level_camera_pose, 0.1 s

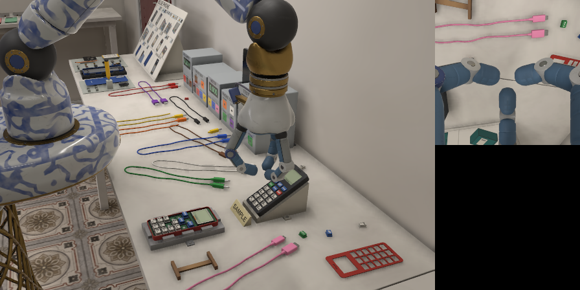R 79 379 644, -1 100 -1, 100 1 4, 18, tips 0 -17 133, 14 8 133, -15 8 133. Base. Camera 567, 0 45 89, 100 0 0
R520595411499600499600501504018t500500500i500500500m500500500 B500500500

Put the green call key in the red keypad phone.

B536506502
